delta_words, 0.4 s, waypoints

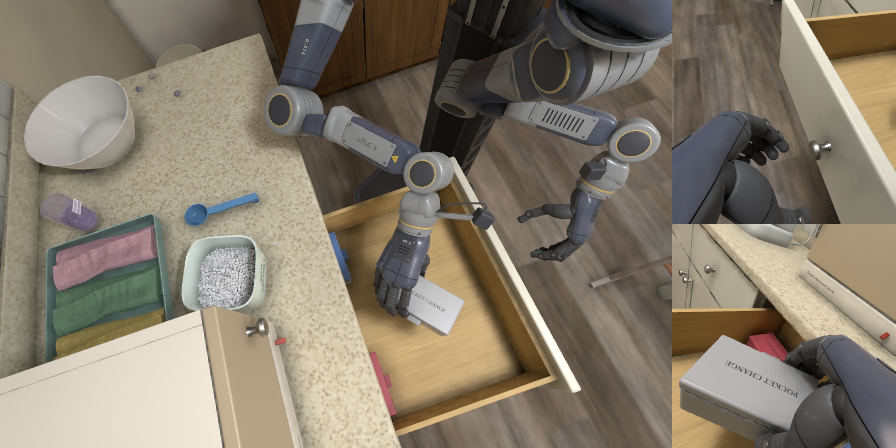R 72 666 109, 10 94 -32, -52 -23 -82, 68, tips 15 6 124, 22 89 125, 4 89 125, -12 89 121, -28 85 109. L 336 717 231, -62 78 3, -30 -27 92, 61, tips 15 -9 124, 21 -85 125, 4 -84 125, -12 -85 122, -27 -87 109. Camera 818, -10 93 36, 99 11 0

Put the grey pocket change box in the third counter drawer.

R down 86 away 1 ccw 1 close 15t502543491i499475498m500486498r500493500 L right 0 close 1t500500500i500500500m500500500r500499500l500500500
